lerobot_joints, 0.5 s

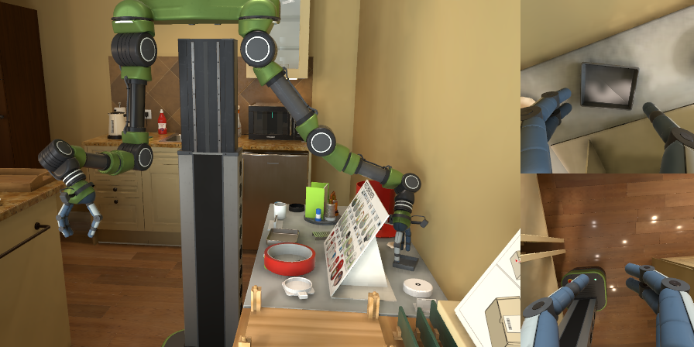R joints 18 -1 108 41 -109 80, 462 -269 190, 14 -2 -99, 3 -100 2, 51, tips 0 -35 145, 12 33 146, -12 34 147. L joints 90 30 40 37 -87 57, 154 731 42, 2 5 -100, 91 -40 0, 101, tips 0 60 146, 12 -58 147, -12 -58 147. Torso joints 804. Base. Camera 1616 387 656, -97 -10 -23, -10 99 1
{"right_j1.pos": 18.3, "right_j2.pos": -0.9, "right_j3.pos": 107.5, "right_j4.pos": 41.4, "right_j5.pos": -109.3, "right_j6.pos": 80.4, "right_grip.pos": 40, "right_thumb_x.pos": 0.0, "right_thumb_y.pos": -34.6, "right_thumb_z.pos": 145.3, "right_index_x.pos": 11.5, "right_index_y.pos": 32.9, "right_index_z.pos": 146.3, "right_middle_x.pos": -11.5, "right_middle_y.pos": 33.6, "right_middle_z.pos": 147.0, "left_j1.pos": 89.7, "left_j2.pos": 29.9, "left_j3.pos": 39.9, "left_j4.pos": 37.4, "left_j5.pos": -86.7, "left_j6.pos": 57.5, "left_grip.pos": 80, "left_thumb_x.pos": 0.0, "left_thumb_y.pos": 60.0, "left_thumb_z.pos": 145.7, "left_index_x.pos": 11.5, "left_index_y.pos": -58.4, "left_index_z.pos": 146.9, "left_middle_x.pos": -11.5, "left_middle_y.pos": -58.2, "left_middle_z.pos": 147.0, "t1.pos": 803.9, "forward.pos": 0.0, "left.pos": 0.0, "turn_left.pos": 0.0}

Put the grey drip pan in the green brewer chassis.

{"right_j1.pos": 18.4, "right_j2.pos": -0.9, "right_j3.pos": 107.5, "right_j4.pos": 41.5, "right_j5.pos": -109.4, "right_j6.pos": 80.4, "right_grip.pos": 40, "right_thumb_x.pos": 0.0, "right_thumb_y.pos": -34.7, "right_thumb_z.pos": 145.0, "right_index_x.pos": 11.5, "right_index_y.pos": 32.3, "right_index_z.pos": 147.0, "right_middle_x.pos": -11.5, "right_middle_y.pos": 33.8, "right_middle_z.pos": 147.1, "left_j1.pos": 89.7, "left_j2.pos": 34.4, "left_j3.pos": 27.4, "left_j4.pos": 37.9, "left_j5.pos": -80.4, "left_j6.pos": 52.5, "left_grip.pos": 81, "left_thumb_x.pos": 0.0, "left_thumb_y.pos": 60.2, "left_thumb_z.pos": 145.7, "left_index_x.pos": 11.5, "left_index_y.pos": -58.8, "left_index_z.pos": 146.9, "left_middle_x.pos": -11.5, "left_middle_y.pos": -58.5, "left_middle_z.pos": 146.9, "t1.pos": 803.9, "forward.pos": 0.1, "left.pos": -0.2, "turn_left.pos": 0.0}
